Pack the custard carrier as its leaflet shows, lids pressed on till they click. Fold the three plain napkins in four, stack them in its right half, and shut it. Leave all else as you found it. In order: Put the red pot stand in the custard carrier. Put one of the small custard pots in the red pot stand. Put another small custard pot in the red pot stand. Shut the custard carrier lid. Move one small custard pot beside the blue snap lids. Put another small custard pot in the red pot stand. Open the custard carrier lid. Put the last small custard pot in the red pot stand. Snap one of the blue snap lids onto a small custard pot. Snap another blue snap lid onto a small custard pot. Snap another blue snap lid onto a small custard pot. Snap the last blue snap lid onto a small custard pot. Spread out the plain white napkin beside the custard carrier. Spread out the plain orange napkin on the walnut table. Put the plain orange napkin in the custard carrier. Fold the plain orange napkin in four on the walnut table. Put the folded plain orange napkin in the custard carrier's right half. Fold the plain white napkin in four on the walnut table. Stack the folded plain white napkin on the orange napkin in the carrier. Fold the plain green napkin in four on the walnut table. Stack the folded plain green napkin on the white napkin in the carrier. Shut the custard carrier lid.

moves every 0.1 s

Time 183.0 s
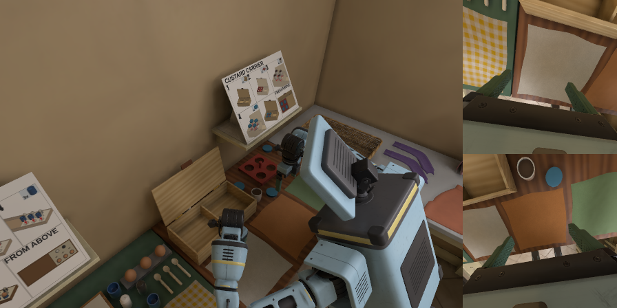C540 R562729476500600500566500575110e613708524 L504749400500600500566500575110e504726331

hold
R500501503
R500503508501500501492e507497505
R501506517503500503500e516490510
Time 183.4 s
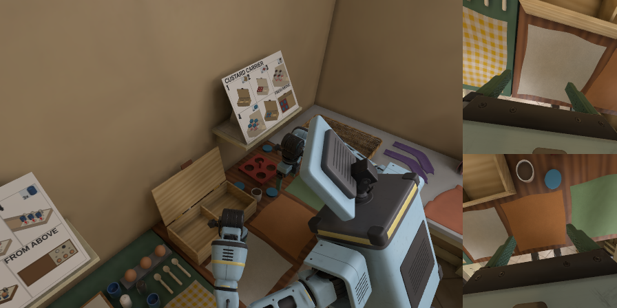C540 R562730479499600501566500575102e614708525 L504749400500600500567500575110e504727331

R502508526504500505491e526485515
R502510534505500506500e534482517
R502513540506500507492e536483516
R501514543507500508500e536490515
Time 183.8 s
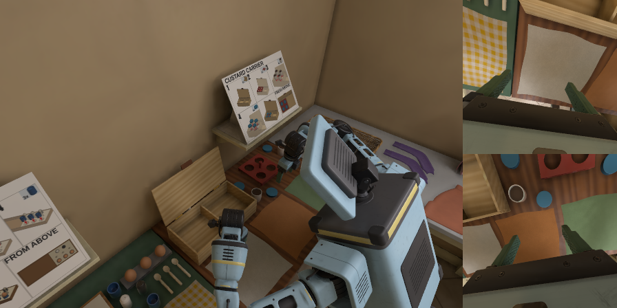C540 R562735495489599510566500575085e628701532 L505749400500600500567500575110e504726331

R502514544507500508492e534500514
R502513543507500508500e529509512
R502514543507500507491e528513511
R502515544507500507500e528512510
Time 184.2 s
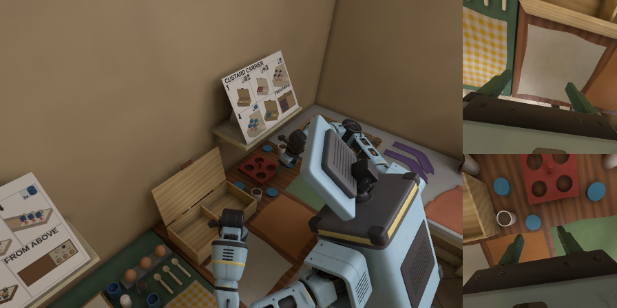C540 R563741514478596520566500575068e641703538 L505749400500600500567500575110e504726331

R501513544507500508494
R501512540507500508500
R502511535506500506500
R501508527504500505500
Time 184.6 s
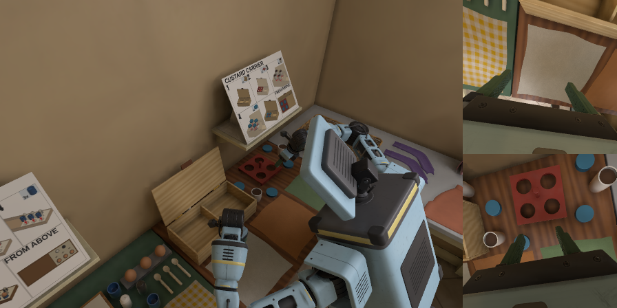C540 R563747531468591528566500575062e653708541 L505749400500600500566500575110e504726331

R501506517503500503500
R501503509502500502500
R500501503501500501497
R500500500500500500497
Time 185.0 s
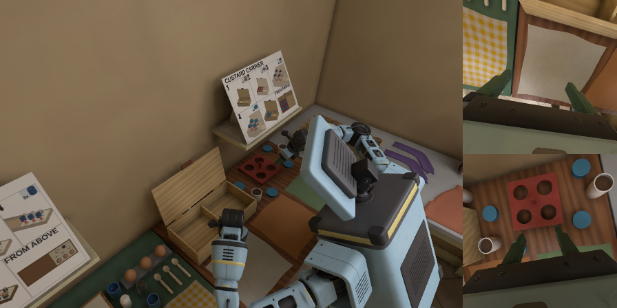C540 R564748535466589530566500575059e656710541 L505749400500600500566500575110e504726331

hold
hold
hold
R497502502
R494504504500500500497
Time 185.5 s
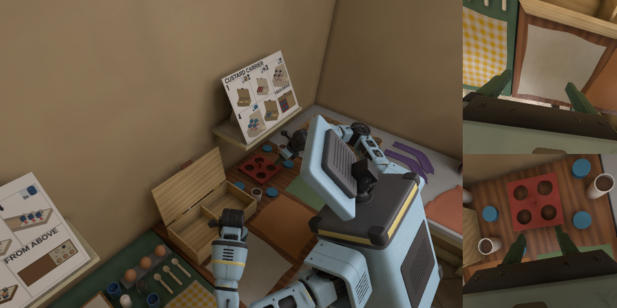C540 R563748535466589530566500575059e656710541 L505749400500600500566500575110e504726331

R490508507
R486512511500500500495
R482516515
R478518516500500500496
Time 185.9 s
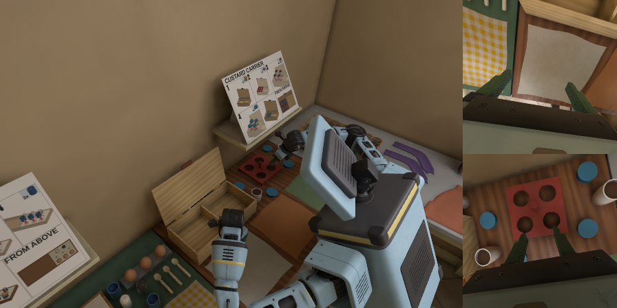C540 R556754541466589530566500575047e651712541 L505749400500600500566500575110e504726331

R477519517
R478519517500500501497
R481519516
R483517514
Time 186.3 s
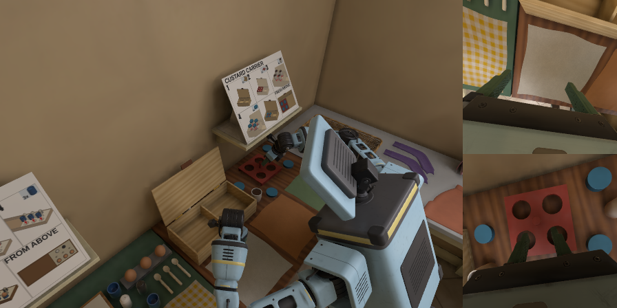C540 R547763548466589529566500575044e643717539 L504749400500600500566500575110e504726331

R486516512
R488515510501500500496
R491514508
R493511505
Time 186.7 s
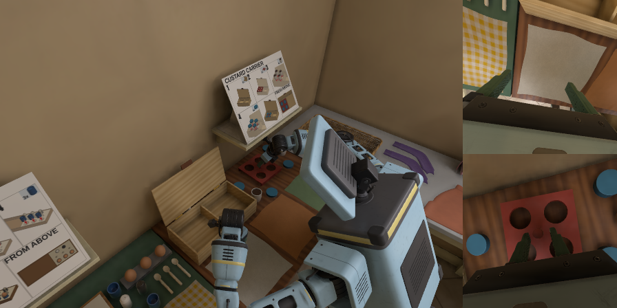C540 R542769552466589530566500575040e638720538 L504749400500600500566500575110e504726331

R496507504
R497504502
R499502501
hold
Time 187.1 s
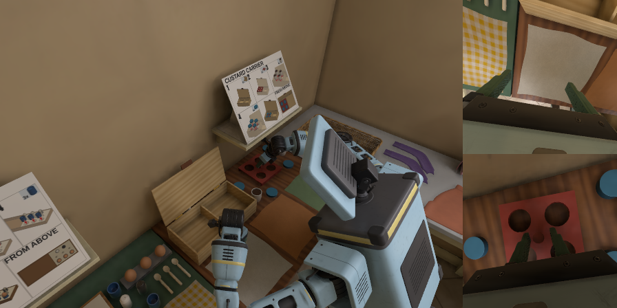C540 R541771553466589530566500575040e637721537 L504749400500600500566500575110e504726331

hold
hold
R500500500500500500460
hold
hold
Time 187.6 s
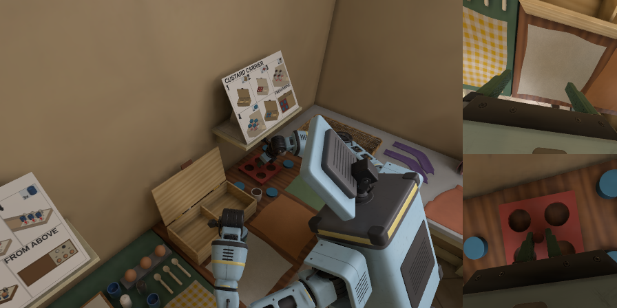C540 R541771553466589530566500575023e637721537 L504749400500600500566500575110e504726331

hold
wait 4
R500498500
R501496500
R502492498
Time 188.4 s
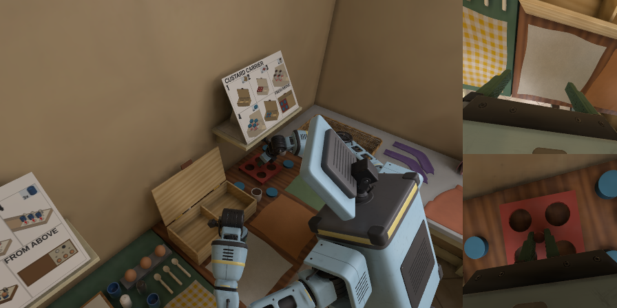C540 R541770553466589530566500575019e637721537 L504749400500600500566500575110e504726331

R503490496
R506487494
R510485491499500500500
R513485489
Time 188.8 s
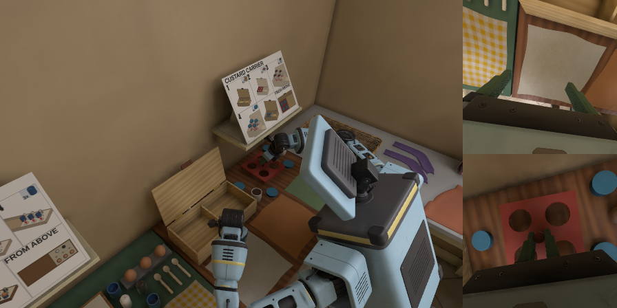C540 R544764549466589530566500575019e640718538 L504749400500600500566500575110e504726331

R515486487
R515485485e512490503
R514483484e513489503
R512481484
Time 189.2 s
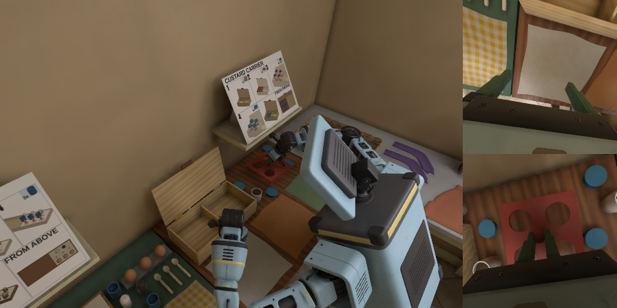C540 R551757543466589530566500575019e646714540 L505749400500600500566500575110e504726331

R509479484
R505476484500499500500
R502476484
R497479481500499500500
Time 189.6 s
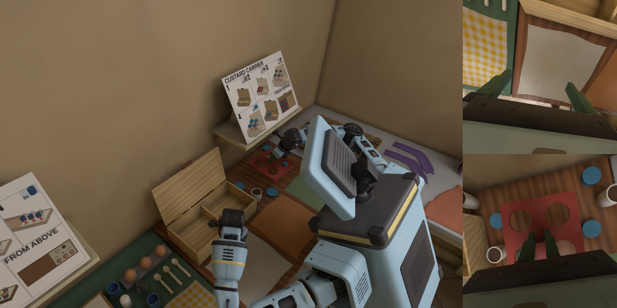C540 R553748536466589529565500576019e646710540 L504749400500600500566500575110e504727331

R492482478
R485487475500499500500
R479492473500499500500
R475496471500499500500
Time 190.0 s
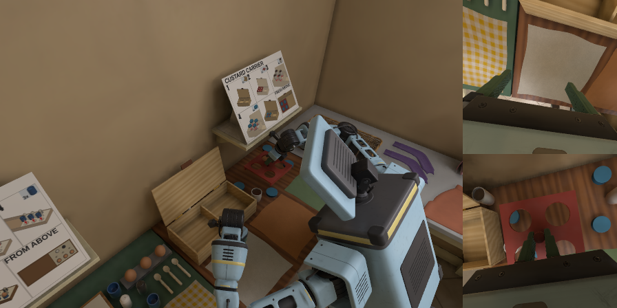C540 R546742524465589529564500577019e638707537 L505749400500600500566500575110e504727331

R473497470
R473497470500499501500
R473498470500498501500
R473498471
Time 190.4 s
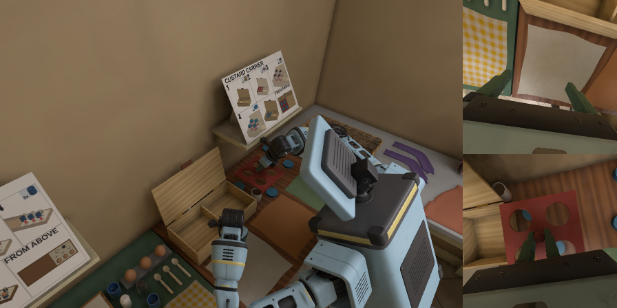C540 R534741510464589528563501578019e623705531 L505749400500600500566500575110e504727331

R473497471500499500500
R477497474
R481498478
R487499485
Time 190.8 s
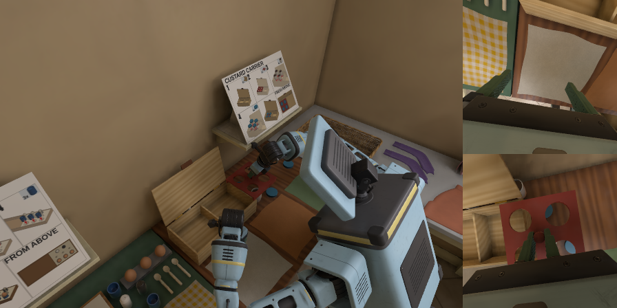C540 R524740500464589528562500578019e612704523 L504749400500600500566500575110e504727331

R492499491500499500500
R496499496
hold
hold
hold
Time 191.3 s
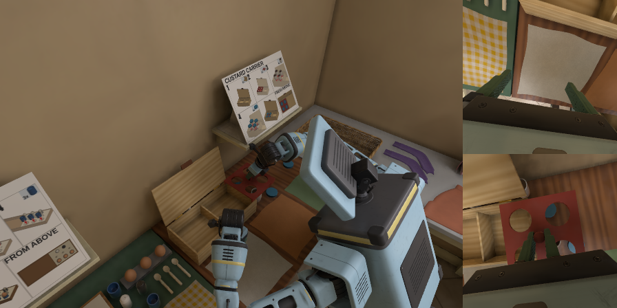C540 R523740498464589528562500579019e609703521 L504749400500600500566500575110e504727331

B500504500
B500512500
B500520500
B500526500
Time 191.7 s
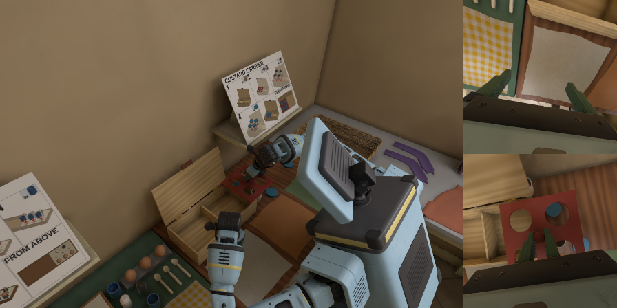C540 R519740494464589527562501579019e606704517 L501749396500600499566500575110e501727327

B500529500
B500530500
B500530500
B500527500
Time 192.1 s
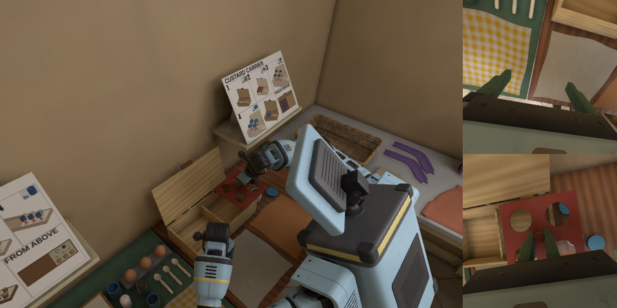C540 R510740483464589528562500579019e597704507 L492749386500600500566500575110e492727317

B500521500
B500513500
B500505500
hold
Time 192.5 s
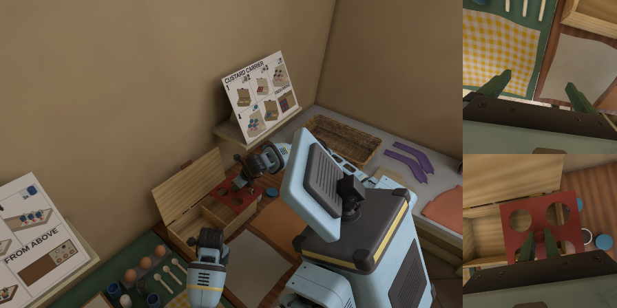C540 R506740479464589528562500579019e593703502 L488749382500600500566500575110e488727312

B500500500
B500502500
B500504501
B500505501
